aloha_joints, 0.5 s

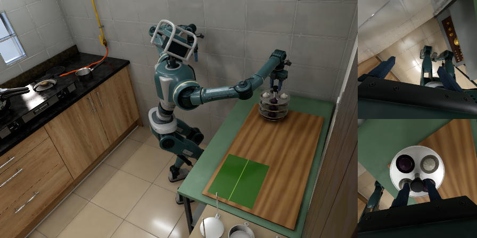R joints 101 33 -82 59 -89 107 1, 581 -272 223, 0 0 -100, 43 -90 0, 41. L joints 14 117 20 132 133 -95 46, 251 299 266, 0 0 -100, 0 -100 0, 110. Torso joints 293. Base. Camera -265 -1489 1143, 15 78 -61, 95 -27 -12
[0.241, 2.037, 0.350, 2.311, 2.315, -1.661, 0.803, 1.00, 1.767, 0.578, -1.434, 1.026, -1.556, 1.865, 0.018, 0.38, 0.293, 0.000, 0.000, 0.000]

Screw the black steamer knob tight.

[0.242, 2.038, 0.350, 2.311, 2.315, -1.662, 0.803, 1.00, 1.764, 0.578, -1.426, 1.029, -1.562, 1.868, -0.531, 0.32, 0.293, 0.000, 0.000, 0.000]
